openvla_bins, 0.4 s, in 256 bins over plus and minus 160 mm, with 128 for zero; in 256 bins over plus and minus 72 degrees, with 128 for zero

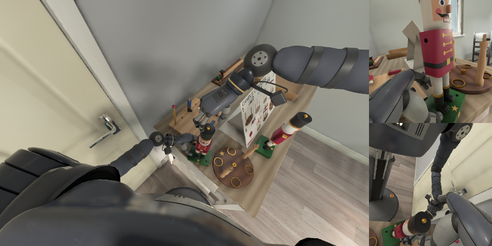R 92 2 433, 0 56 83, -93 31 -22, 61, tips 15 8 124, 24 85 125, 6 85 125, -10 40 66, -21 39 59. L 61 143 672, 56 67 48, -76 65 -2, 60, tips 15 -10 124, 24 -84 125, 6 -84 125, -10 -40 66, -21 -39 60. Base. Head 17 56. Camera 697, 0 -56 -83

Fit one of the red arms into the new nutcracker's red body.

128 128 128 128 128 128 164 128 128 128 128 128 128 128 128 128 128 128 128 128 128 128 128 128 128 128 128 128 160 128 128 128 128 128 128 128 128 128 128 128 128 128 128 128 128 128 128 128 128
